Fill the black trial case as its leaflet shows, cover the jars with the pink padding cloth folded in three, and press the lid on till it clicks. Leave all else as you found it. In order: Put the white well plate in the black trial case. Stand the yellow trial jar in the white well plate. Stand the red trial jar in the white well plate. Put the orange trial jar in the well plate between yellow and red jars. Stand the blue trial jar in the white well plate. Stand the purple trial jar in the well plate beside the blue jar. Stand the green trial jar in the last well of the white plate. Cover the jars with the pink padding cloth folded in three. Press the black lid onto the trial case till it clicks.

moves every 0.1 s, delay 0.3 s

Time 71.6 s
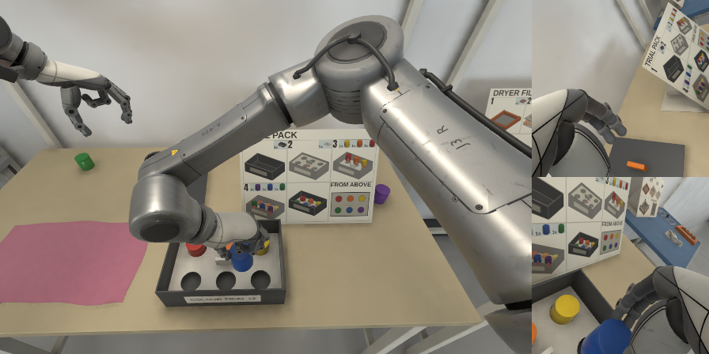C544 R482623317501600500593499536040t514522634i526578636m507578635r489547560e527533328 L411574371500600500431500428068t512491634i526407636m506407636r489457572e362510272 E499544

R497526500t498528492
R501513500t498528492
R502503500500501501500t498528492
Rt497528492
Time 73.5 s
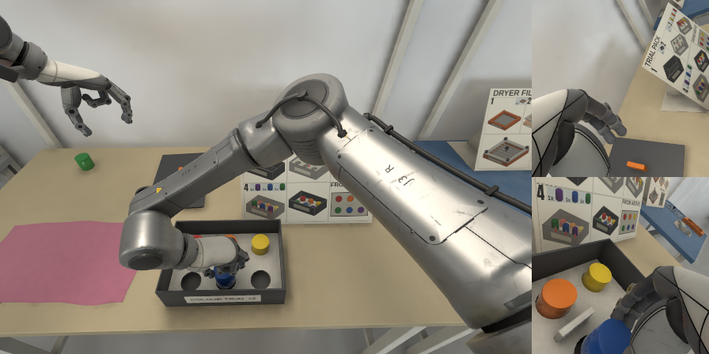C544 R475642317500600500593500536040t514522634i526578636m507578635r489547560e519547326 L411574371500600500431500428068t512491634i526407636m506407636r489457572e362510272 E499544

R502509499t497528492e503517500
R501505499t497528492e503513500
Rt497528492e502508500
R501501499t497529492
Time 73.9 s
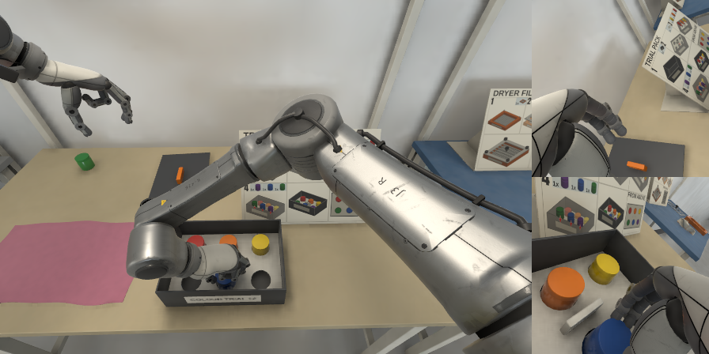C544 R475648317500600500593500536040t514522634i526578636m507578635r489547560e520555326 L411573371500600500431500428068t512491634i526407636m506407636r489457572e362509272 E499544

Rt497529491i498485496
Rt497529491
Rt497525493i498487497m500488496
R501500499t498511498i499495499m500495499
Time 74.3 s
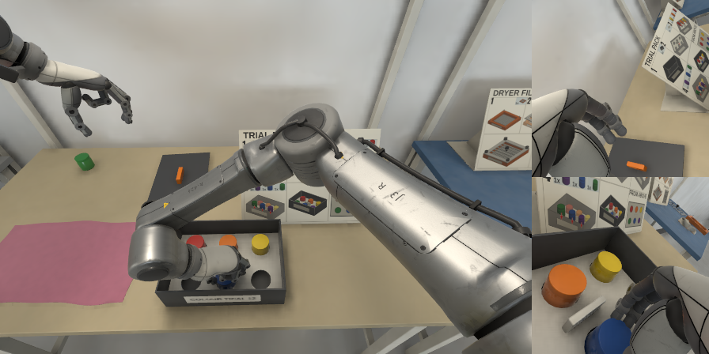C544 R475649317500600500593500537040t514522634i526578635m507578635r489547560e521556326 L411573371500600500431500428068t512491634i526407636m506407636r489457572e362510273 E499544

R501499499t500500501i500501500m499500500
R501498499t500499500m500501500
R501497499i500501500m500501500
R501490499i500501500
R501482498t500499500i500502500m500502500
R502472499t499495500i500506500m500506500r500499502
R504464499500499500500t499492500i500508500m500509500r500497506
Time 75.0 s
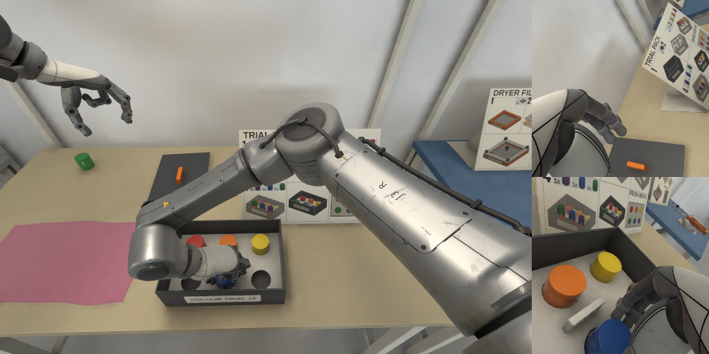C544 R476648317500600500593500537044t514520634i526580636m507580635r489547560e521555326 L411574371500600500431500428068t512491634i526407636m506407636r489457572e362509272 E499544

R517461500500496500500t499491500i500510500m500510500r500497507
R533462502500493500500r500498507e525457508
R545465503500491500500r500499505e534452508
R550467504499491499500r500500503e539457506
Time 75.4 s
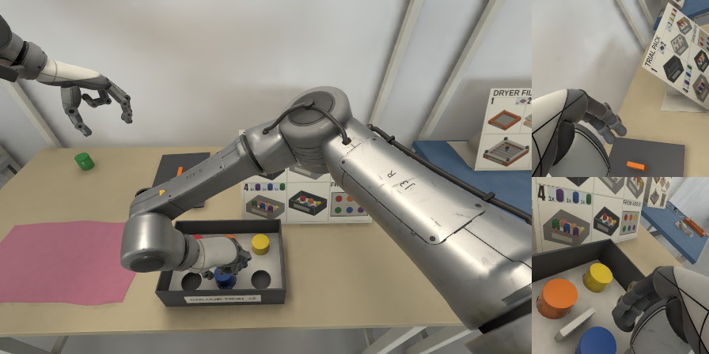C544 R476636317500600501593500537057t513514634i526587636m507588635r489545564e525546328 L411573371500600500431500428068t512491634i526407636m506407636r489457572e362509272 E499544

R551470506499490499500e546465505
R551472508500490499500r500500501e551469503
R552473509500489499500e553470499
R552474511500489499500
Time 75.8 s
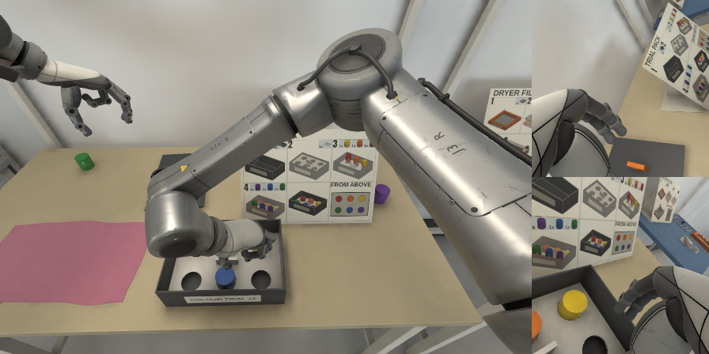C544 R494622319499600501587500549067t512509634i526592636m507592635r489543570e541528331 L411573371500600500431500428068t512491634i526407636m506407636r489457572e362510272 E499544

R552474513500489499500
R551475514500489499500
R551476516500488499500
R550477518500488499500
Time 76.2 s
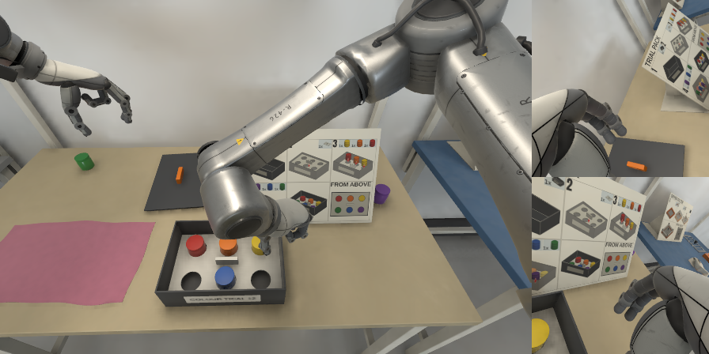C544 R514611323499600501578500562067t512509634i526592636m507592635r489543571e565515329 L410573371500600500431500428068t512491634i526407636m506407636r489457572e362510272 E499544

R550478521500488499500
R549479523500488499500e571491464
R549480525500488499500e568495459
R548481527501488500500e562497456
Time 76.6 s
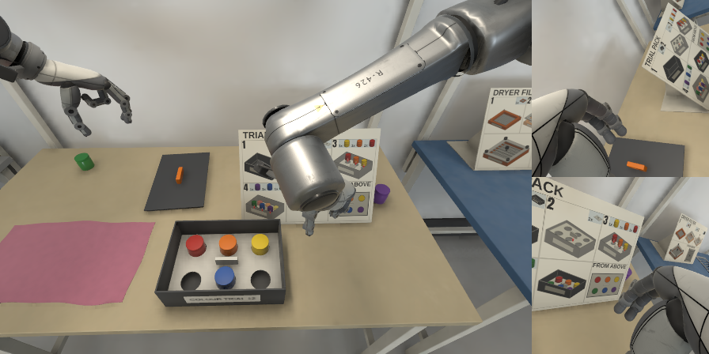C544 R534602330499600500567500575067t512509634i526592636m507592635r489543571e593506319 L410573371500600500431500428068t512491634i526407636m506407636r489457572e361510272 E499544

R547482530501488500500
R546484531501487500500
R545487533500487500500
R544489536501488500500
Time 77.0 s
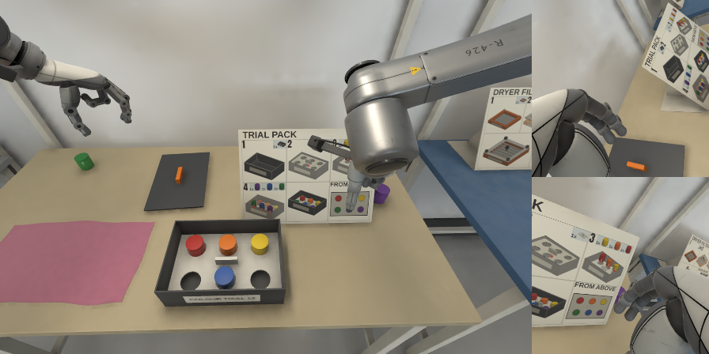C544 R554594341500600500553500585067t512509634i526592636m507592635r489543571e618504301 L410573371500600500431500428068t512491634i526407636m506407636r489457572e361510272 E499544

R542492538501488500500
R540495540501488500500
R539499542501488500500
R537503543501489500500e504510500
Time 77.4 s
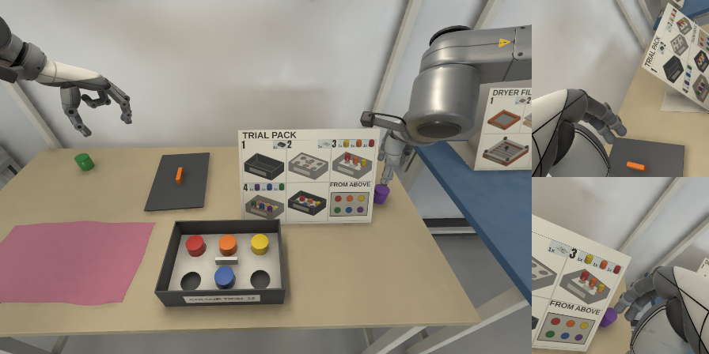C544 R572589356500600500537500593067t512509634i526592636m507592635r489543571e632508286 L410574371500600500431500428068t512491634i526407636m506407636r489457572e361510273 E499544

R534511543501489500500e500511508
R531517543501489501500
R527527540501490501500
R523536535502490501500
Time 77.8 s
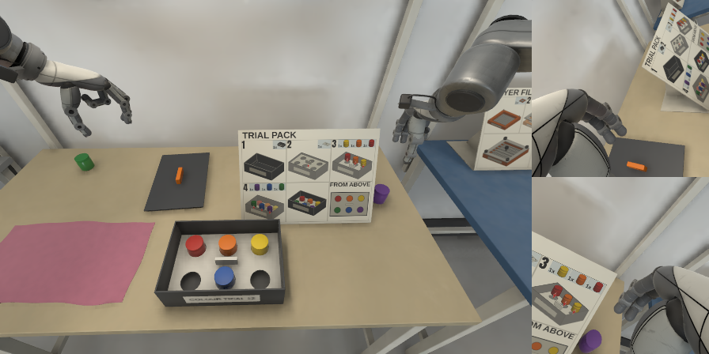C544 R588589373501600499521500598067t512509634i526592636m507592635r489543571e635512284 L410573371500600500431500428068t512491634i526407636m506407636r489457572e361510273 E499544

R515546526502490500500
R509553517501491500500
R503556508501494501500
R500558502501497501500e492527519
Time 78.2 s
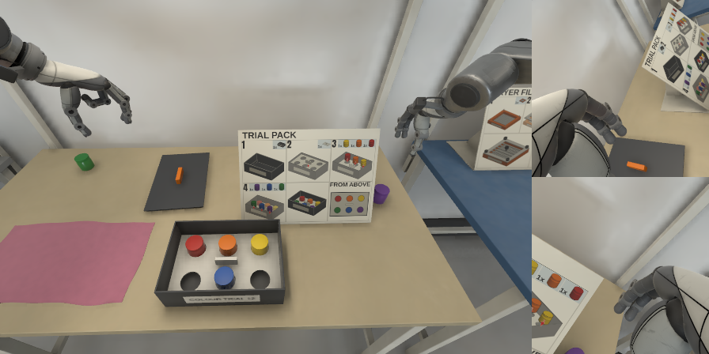C544 R599601389500600500506500600067t512509634i526592636m507593635r489543571e634522291 L410574371500600500431500428068t512491634i526407636m506407636r489457572e361510272 E499544

R497557499
R496555499
R497549499
R497539499
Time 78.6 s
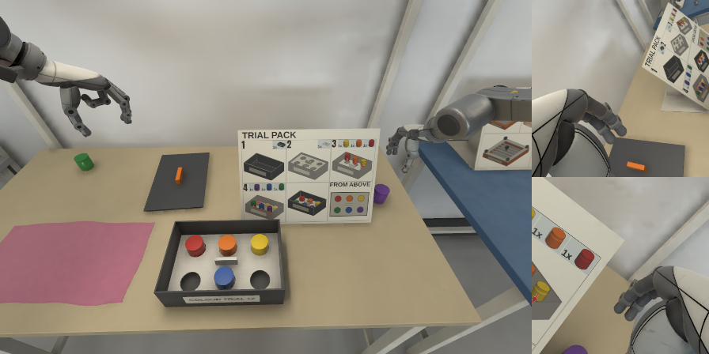C544 R601624392500600500498500600067t512509634i526592636m507593635r489543571e632533298 L410573371500600500431500428068t512491634i526407636m506407636r489457572e361510272 E499544

R497524498
hold
hold
hold
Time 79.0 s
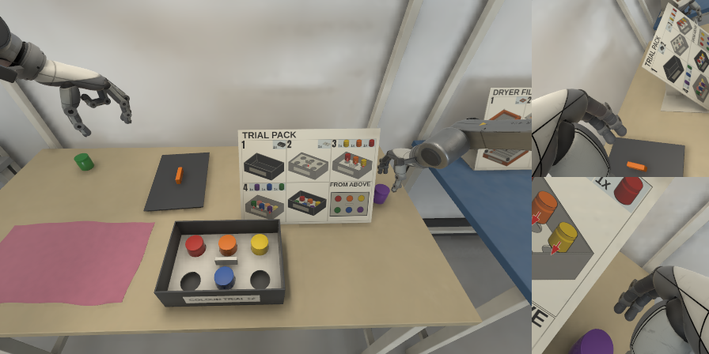C544 R601642392500600500498500600067t512509634i526592636m507593635r489543571e630541302 L410573371500600500431500428068t512491634i526407636m506407636r489457572e361510272 E499544

hold
hold
hold
R498499499
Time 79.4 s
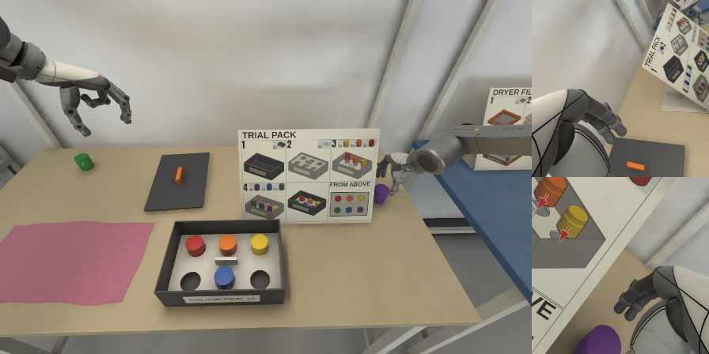C544 R600643392500600500498500600067t512509634i526592636m507593635r489543571e630541303 L410573371500600500431500428068t512491634i526407636m506407636r489457572e361510272 E499544

hold
hold
hold
R500507497t501503500i499497500m500497500
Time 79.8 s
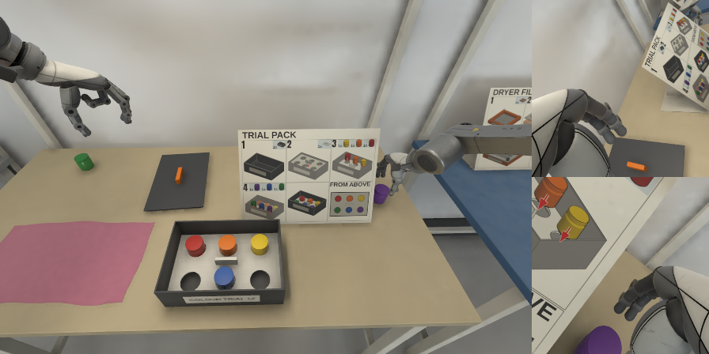C544 R600643392500600500498500600067t512509634i526592636m507593635r489543571e629541303 L410573371500600500431500428068t512491634i526407636m506407636r489457572e361510272 E499544

R500515497t501507500i499494500m500494500
R500518497t502509500i500491500m500491500
R499514498t502510500i500490500m500490500
R499507498t502510500i500489500m500489500
Rt500502500i500498500m500498500
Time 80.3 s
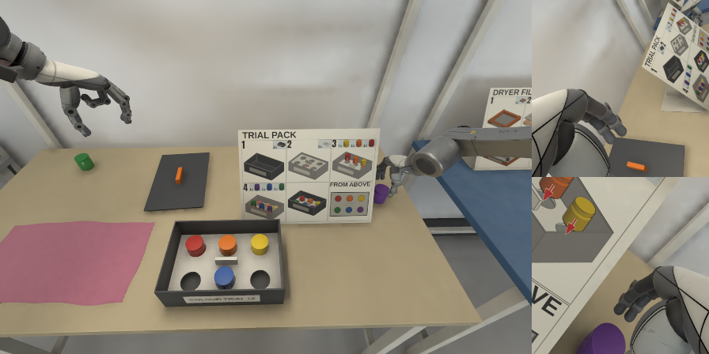C544 R600647392500600500498500600058t513514634i525588636m507588635r489543571e629544304 L410573371500600500431500428068t512491634i526407636m506407636r489457572e361510272 E499544

Rt501513498i499494499m500495498r500500498
Rt502527493i499488497m499489496r500500497
Rt503533490i498484496m499484495r500500497
Rt503532490i498484496m499485495r500500497
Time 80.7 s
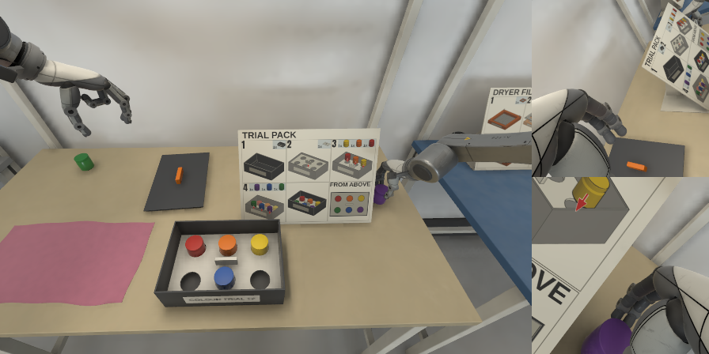C544 R600650392500600500498500600044t514520634i526580636m507580636r489543571e628545304 L410573371500600500431500428068t512491634i526407636m506407636r489457572e361510272 E499544

Rt503534489i498480495m500481494r500500497
Rt503533489r500500497
Rt503534489r500500497
R500498499t503534489i498482495m499482494r500501497
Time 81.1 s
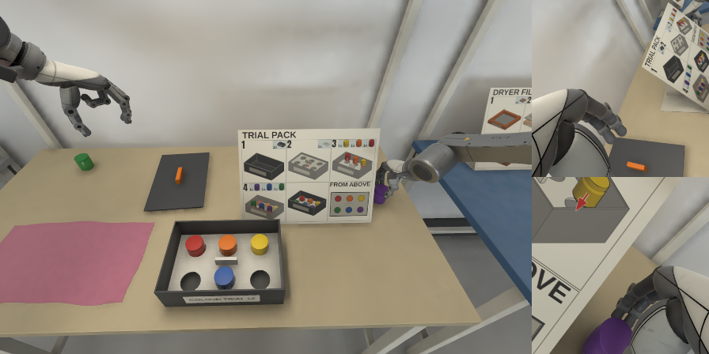C544 R600650392500600500498500600040t514523634i525579635m506580635r489543567e628545304 L410573371500600500431500428068t512491634i526407636m506407636r489457572e361510272 E499544

R500490499t503533490m499483495r500501497
R500479499500502500500t503532490i497483496
R501467498500507500500t502531491i497484496m499484495r500501498
R502460498500512499500t502530491m500485495
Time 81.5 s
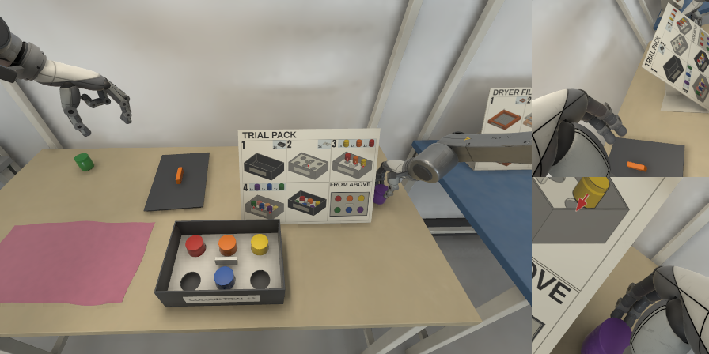C544 R600650392500600500498500600040t514523634i526578635m507579635r489544563e629545304 L410573371500600500431500428068t512491634i526407636m506407636r489457572e361510272 E499544

R507455498500516499500t502529491i498485496r500502499e500471495
R513454499500517500500t502529492e500472494
R521458499500517500500t502529492e502479493
R524466500499514500500t502529491
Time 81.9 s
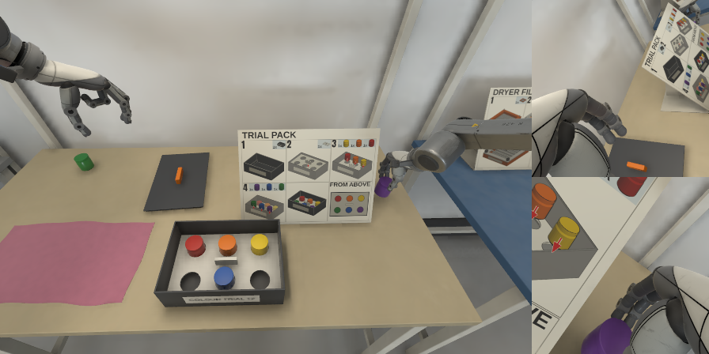C544 R601637392500600501510499600040t514523634i525578635m507579635r489545561e630535301 L410573371500600500431500428068t512491634i526407636m506407636r489457572e361510272 E499544

R517480499499509500500t502529491
R507492499t502530491
Rt502531491i498484497
Rt502532490i498484496
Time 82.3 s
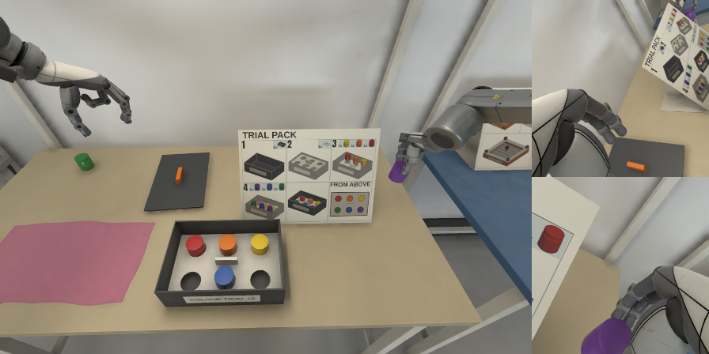C544 R609621392500600500531500595040t514523634i526578635m507579635r489546560e632527297 L410573371500600500431500428068t512491634i526407636m506407636r489457572e361510272 E499544

Rt502532490 B500501499
Rt502531491 B501508492
Rt502531491 B504522478
Rt502531491m499485495 B507538462
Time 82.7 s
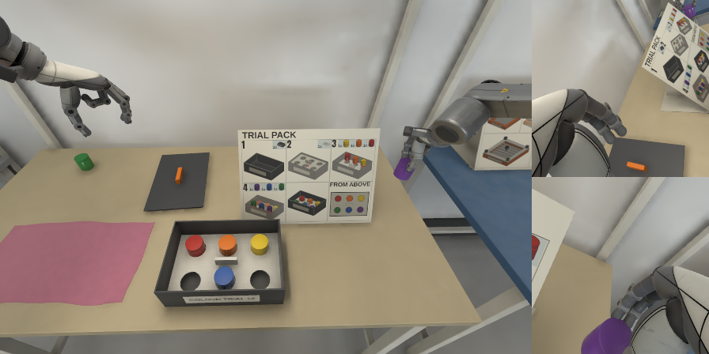C544 R610621392500600500532500595040t514523634i526578635m507579635r489547560e632527297 L410573371500600500431500428068t512491634i526407636m506407636r489457572e361510272 E499544

Rt502530491 B510550451
Rt502530491 B511557445
Rt502530491 B512558443
Rt502530491 B511553447
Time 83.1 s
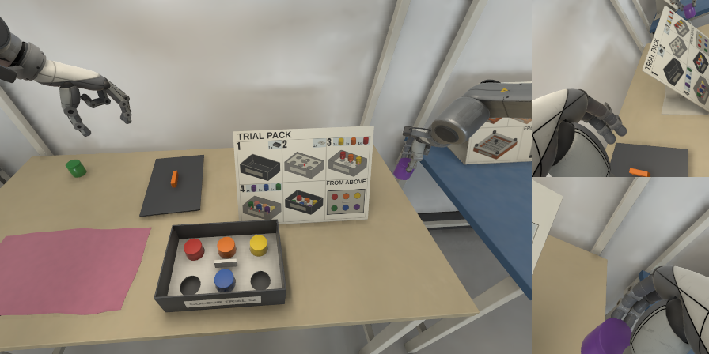C544 R609621392500600500532500595040t514523634i526578635m507579635r489547560e628527296 L409573371499600500431500428068t512491634i526407636m506407636r489457572e357510276 E499544

Rt502531491 B509542458
Rt502531491 B505528472
Rt501530491
Rt501530491
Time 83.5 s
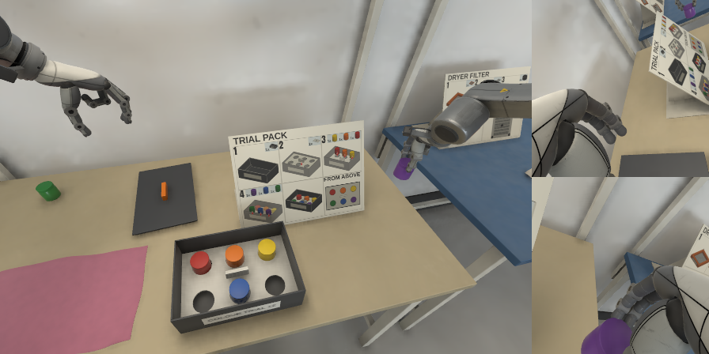C544 R610620392500600500532500595040t514523634i525578635m507579635r489547560e632527296 L410574371500600500431500428068t512491634i526407636m506407636r489457572e361510274 E499544

Rt501530491
Rt501531491
R498499500t501531491
Rt501531491
